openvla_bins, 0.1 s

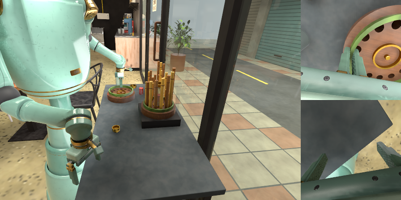R -235 256 619, -3 90 44, -38 39 -84, 110. L -243 -120 1371, -4 90 44, 15 44 -88, 7. Base. Camera 567, 3 -90 -44

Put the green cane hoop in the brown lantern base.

128 128 128 128 128 128 255 128 130 128 128 128 128 0 128 128 128
